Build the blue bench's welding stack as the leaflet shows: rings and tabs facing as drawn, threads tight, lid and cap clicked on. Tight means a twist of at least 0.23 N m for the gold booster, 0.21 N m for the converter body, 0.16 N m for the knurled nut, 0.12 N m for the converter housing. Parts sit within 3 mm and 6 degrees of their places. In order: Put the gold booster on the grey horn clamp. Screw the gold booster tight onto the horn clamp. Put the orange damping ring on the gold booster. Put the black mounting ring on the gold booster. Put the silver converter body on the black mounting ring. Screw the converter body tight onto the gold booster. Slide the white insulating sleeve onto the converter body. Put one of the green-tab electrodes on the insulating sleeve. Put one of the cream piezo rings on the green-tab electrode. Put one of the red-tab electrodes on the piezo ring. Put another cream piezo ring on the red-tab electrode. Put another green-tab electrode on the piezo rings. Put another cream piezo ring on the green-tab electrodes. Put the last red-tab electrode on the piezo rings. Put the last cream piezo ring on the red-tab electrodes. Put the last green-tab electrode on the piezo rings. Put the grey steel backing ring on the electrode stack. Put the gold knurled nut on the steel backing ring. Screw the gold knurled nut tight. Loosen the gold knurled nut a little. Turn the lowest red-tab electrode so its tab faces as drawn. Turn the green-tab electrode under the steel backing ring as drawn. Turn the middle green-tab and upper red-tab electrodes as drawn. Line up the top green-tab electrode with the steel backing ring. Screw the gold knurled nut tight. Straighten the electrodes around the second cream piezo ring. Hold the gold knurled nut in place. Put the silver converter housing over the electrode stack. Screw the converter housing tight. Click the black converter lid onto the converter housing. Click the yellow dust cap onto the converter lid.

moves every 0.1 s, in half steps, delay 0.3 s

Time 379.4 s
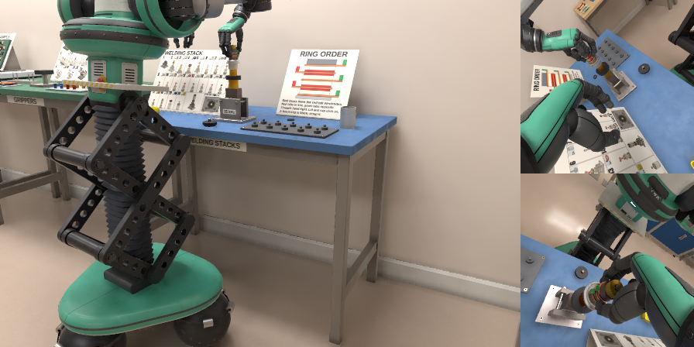C517 R477507668500600500432500427026t515525624i524567625m506566625r490540564l479539558e499462608 L422498706500600500420500561036t515479624i524427626m506428625r490460566l479461560e334480693

Rr500501497l500501498
Rt501507499i500497500m500496499l500501498
Rl500501498
Rr499501498
hold
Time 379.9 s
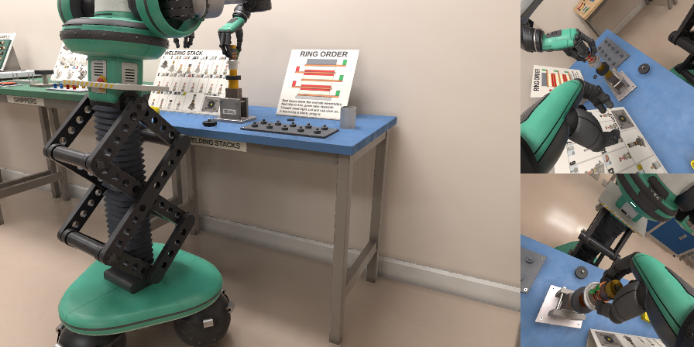C517 R477507668500600500432500427025t515526624i523567625m506566625r490541560l479540554e499462608 L422498706500600500420500561036t515479624i524427626m506428625r490460566l479461560e334480693

hold
R500500500500504500500
R500500500500510500500
R499500498500512500500
R499500498500512500500e507494492
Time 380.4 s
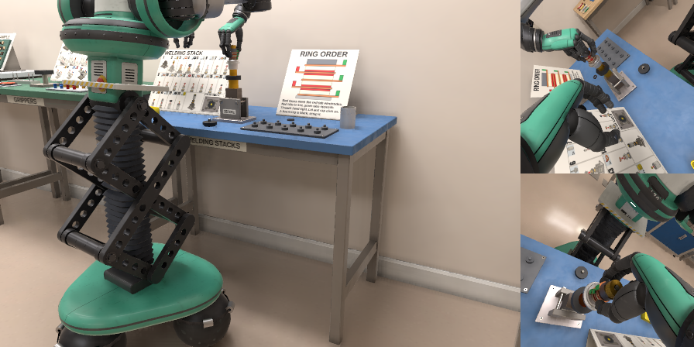C517 R477507668500600500432500427025t515526624i524566626m506565625r490541558l478541553e500462608 L422498706500600500420500561036t515479624i524427626m506428625r490460566l479461560e334480693

R500500500
hold
hold
R500500500500506500500
